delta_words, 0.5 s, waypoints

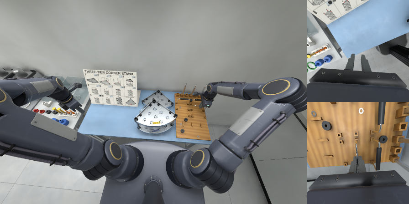R 376 699 419, 0 100 0, 8 0 100, 3. L -447 554 303, 0 100 0, 82 0 -57, 20. Base. Camera 785, 0 84 55, 100 0 0

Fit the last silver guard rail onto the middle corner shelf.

R left 153 up 109 near 36 cw 18 close 3 L right 0 tipaway 0 B500500500
